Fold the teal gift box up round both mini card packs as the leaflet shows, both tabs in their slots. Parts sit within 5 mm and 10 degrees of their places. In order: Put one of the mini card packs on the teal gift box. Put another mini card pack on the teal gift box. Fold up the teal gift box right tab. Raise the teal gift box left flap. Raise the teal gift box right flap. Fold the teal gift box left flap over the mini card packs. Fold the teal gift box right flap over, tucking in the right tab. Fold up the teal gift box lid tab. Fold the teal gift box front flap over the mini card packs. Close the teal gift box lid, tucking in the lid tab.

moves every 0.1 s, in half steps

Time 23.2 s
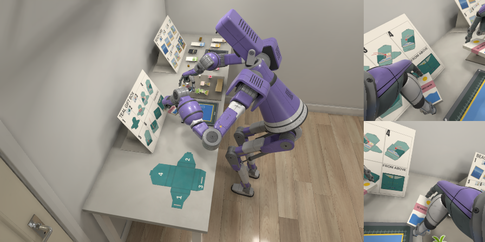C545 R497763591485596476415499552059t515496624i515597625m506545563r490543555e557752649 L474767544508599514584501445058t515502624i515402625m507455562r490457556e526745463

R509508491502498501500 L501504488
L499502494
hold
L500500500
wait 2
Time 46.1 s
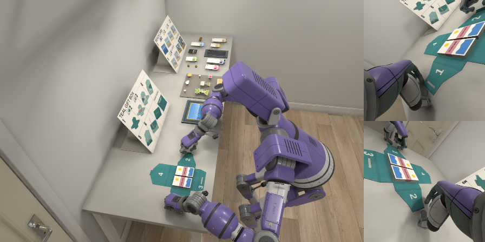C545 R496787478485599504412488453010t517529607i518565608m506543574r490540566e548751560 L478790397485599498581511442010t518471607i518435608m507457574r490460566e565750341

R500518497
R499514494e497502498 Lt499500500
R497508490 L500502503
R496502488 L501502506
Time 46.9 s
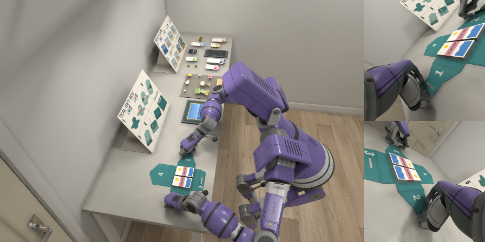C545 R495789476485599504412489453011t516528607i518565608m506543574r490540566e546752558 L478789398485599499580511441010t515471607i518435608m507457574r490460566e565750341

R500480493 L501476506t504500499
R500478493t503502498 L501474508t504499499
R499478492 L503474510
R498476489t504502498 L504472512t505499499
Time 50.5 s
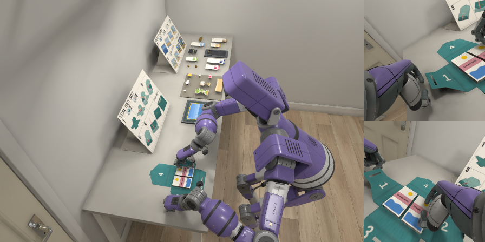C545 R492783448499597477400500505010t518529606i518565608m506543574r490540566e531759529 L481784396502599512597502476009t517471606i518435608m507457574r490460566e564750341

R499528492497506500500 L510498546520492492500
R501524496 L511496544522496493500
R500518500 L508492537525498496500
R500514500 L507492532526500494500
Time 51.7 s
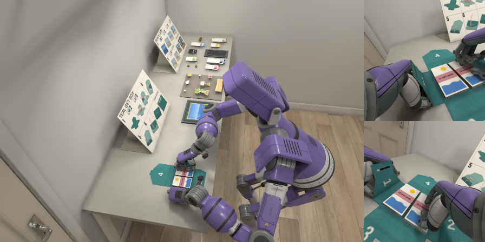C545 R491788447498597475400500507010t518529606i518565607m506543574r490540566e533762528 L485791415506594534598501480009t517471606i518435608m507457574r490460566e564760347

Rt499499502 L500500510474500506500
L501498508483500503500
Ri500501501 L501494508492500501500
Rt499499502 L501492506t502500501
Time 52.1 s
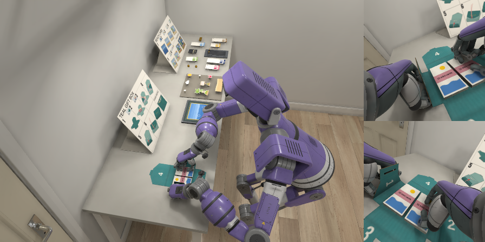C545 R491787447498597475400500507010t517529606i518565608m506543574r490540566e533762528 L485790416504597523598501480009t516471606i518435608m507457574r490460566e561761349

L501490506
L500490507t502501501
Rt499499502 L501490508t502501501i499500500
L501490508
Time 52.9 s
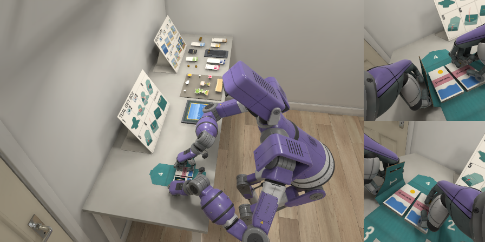C545 R491787447498597475400500507010t517529606i517565608m506543574r490540566e533762528 L485786418504597523598501480009t518471606i517435608m507457574r490460566e558761350

L500500500i500499500
Li500500499
Rt499498502 Lt501501501i500501500
hold
L498500499500500503500t500505501i499497500
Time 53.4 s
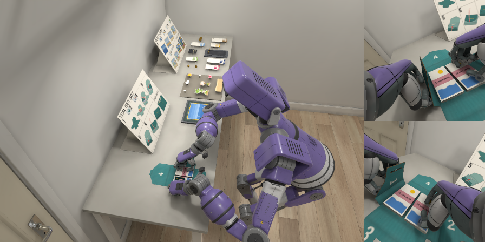C545 R491787447498597475400500507010t517529607i517565608m506543574r490540566e533762528 L485786418504597523598501480009t518471606i518435608m507457574r490460566e559761350

L500498500502502514500t499512501i499491500
L503496500503502527500t499515501i499489500
L504494501503504534500t498514500i499492500e546494476
L503492502504508537500t498509499
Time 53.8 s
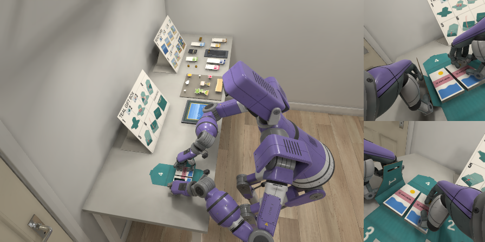C545 R491787447498597475400500507010t517529607i517565608m506543574r490540566e533762528 L485785418488596525596517478028t516484607i516425608m507457574r490460566e565760347

L502490504502510536500t500506499
Ri500501500 L502490504500512534500t500502498
L501490506498518528500t500499499
L500494507498524520500t500494499i500503499m500500499r500500499
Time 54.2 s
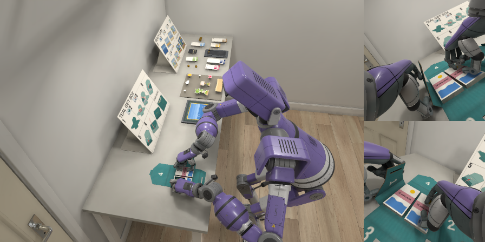C545 R491787447498597475400500507010t517529607i518565608m506543574r490540566e533762528 L485783419469591528586539469031t515487608i516424608m507457574r490460566e573759343

L499496509495528514500t501492499i501506498m500500497r500500497
Ri500499500 L500500510493532507500t501491499i501507498
L501500508492534504500t501500500i500497501m500500502r500500501
L500502507490534503500i499494502
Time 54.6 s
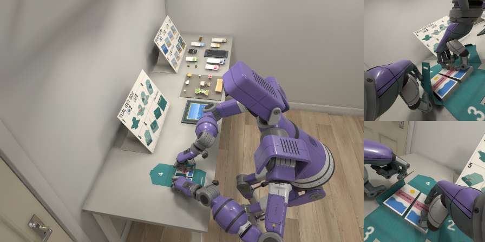C545 R491787447498597475400500507010t517529606i518565608m506543574r490540566e533762528 L486782421469590531574543449021t516479607i517429606m507457572r490460564e570750340

L498504506492534501500i499492502
L497508505491534499500i499495501
Rt500498501 L497514505490534498500
L497516508490532498500
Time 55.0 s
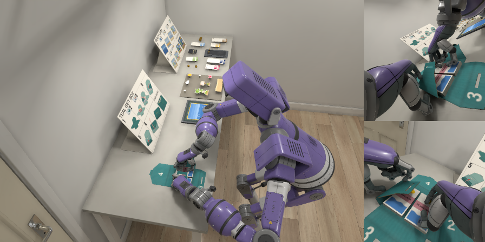C545 R491787447498597475400500507010t517529606i518565608m506543574r490540566e533762528 L485784422476592531559539429028t517483607i516421608m507457575r490460566e564745339

Ri500500499 L499514509492524497500
L500510507491514496500i500501500
Rt499498502 L503506507490498493500i500502500
L506504509490486493500
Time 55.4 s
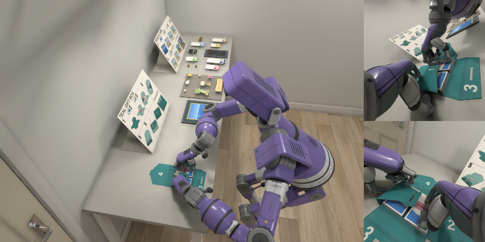C545 R491788447498597475400500507010t518529606i518565607m506543574r490540566e533762528 L486786423482595527553532421028t516483607i516421608m507457575r490460566e561747341

Ri500500501 L507502507490476493500i500502499
Rt499498503 L508502506492470494500i500502499
L503500502497478498500
hold
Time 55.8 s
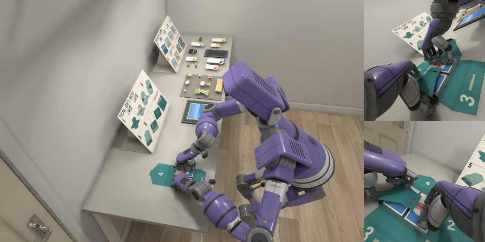C545 R491787447498597475400500507010t518529606i518565608m506543574r490540566e533762528 L487786424482597519567526430028t516483607i516424607m507457575r490460566e561748342

Lt500499499i500501500
hold
hold
Lt501500499
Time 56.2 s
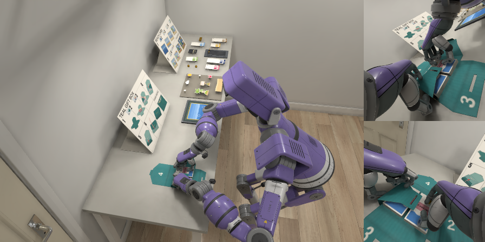C545 R491787447498597475400500507010t518529606i518565608m506543574r490540566e533762528 L487786424481596519567526431027t515482606i516424607m507457575r490460566e561748342

Ri499500500 L500502500498500499500
L499504502496502495500
L499506502495504494500
L499506502495504494500i500500501
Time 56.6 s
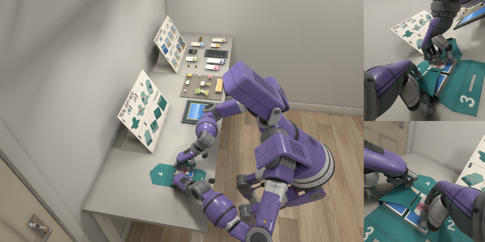C545 R491787447498597475400500507010t518529606i517565608m506543574r490540566e533762528 L487787424484597517567524429026t516482606i516424607m507457575r490460566e559748343

Rt499499503 L499508502493504493500
L499512502493504493500
Rt499498502 L499514502493504493500t500501500
L500514500495504494500
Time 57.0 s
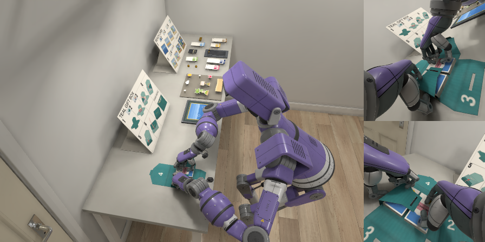C545 R491787447498597475400500507010t518530607i517565608m506543574r490540566e533762528 L487787424488598513565518426026t516482606i516425606m507457575r490460566e557749344

Li500498502
Li499498503
hold
R500510500t498496502i500502500 Li499498504
R500500503t498495502
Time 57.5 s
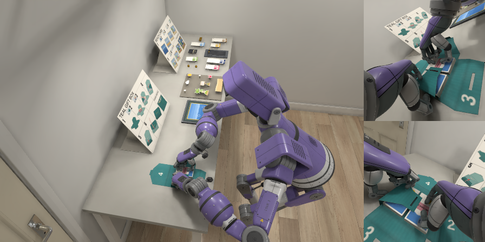C545 R491787447498597475400500507010t517529606i517566608m506543574r490540566e533762528 L487787424489598513565517426026t516483606i516425606m507457575r490460566e556749344

R501488506503498500500i500502500 L501516498i499497504
R501476513504496501500e490480510
R502466521506494502500t501500499 Li499496504
R506458536510490502500t501502498 Li499496505
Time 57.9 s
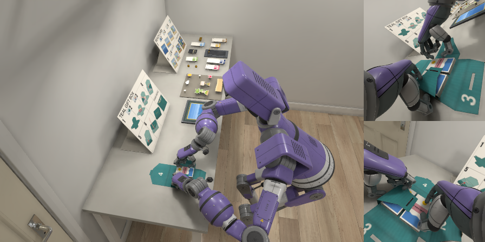C545 R492782450498598479400499504015t516525608i517567608m506543574r490540566e532759530 L487787424488598513564518426026t516483606i516425606m507457575r490460566e556749344

R508454552515486503500
R510462563518482505500 Li499495505
R509476567518480505500
R511488568518478505500e523468565
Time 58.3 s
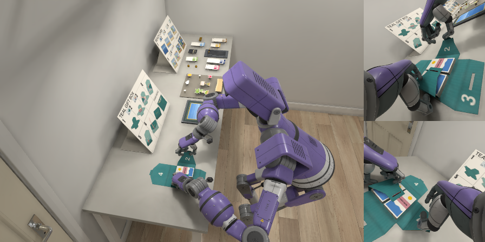C545 R495775464496600491401495490014t517527606i517567608m506543574r490540566e533752541 L487786424488598513564518426026t516483606i516425607m507457575r490460566e556749344

R512496567517478504500 Li499494504
R510506558512490501500
R510516546502506497500
R509530536495522497500 Li499494505
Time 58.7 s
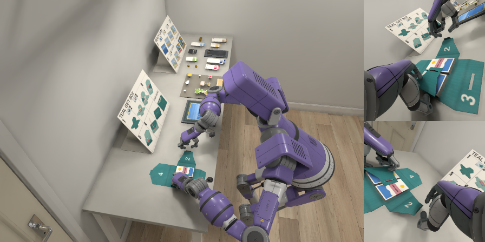C545 R497776476496600497401495487014t517527606i517567608m506543574r490540566e539749552 L487786424488598513564518426027t516483606i516424607m507457575r490460566e557748344

R506536526491532496500 L500518500
R505538518487536494500
R501534508486534495500 Li499493504
R496522485484528499500
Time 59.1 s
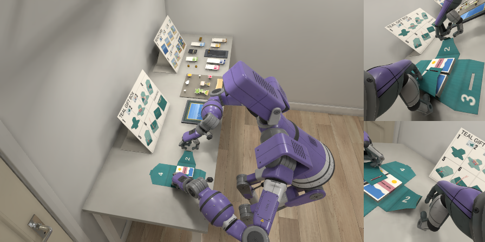C545 R498783479497599489400498509014t517527606i517567608m506543574r490540566e544755553 L487786424488598513564518426027t516483606i516425607m507457575r490460566e556748344

R492514465483524500500e487522469 Li498493504
R489506460480516501500 Li498493504
R490500466477506501500
R492496473475500504500 Li499492505
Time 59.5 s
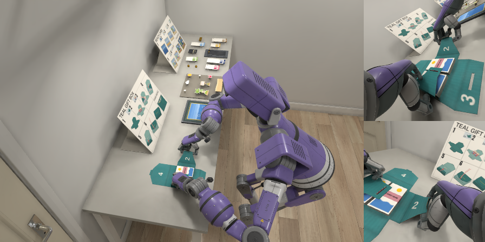C545 R497784470495596473402501521014t517527606i517567608m506543574r490540566e543759548 L487786424488598513564518426027t516483606i516424607m507457575r490460566e556749344

R493496478474500506500 Li498492505
R493506478477500506500
R494514481481500503500
R494522484489500502500
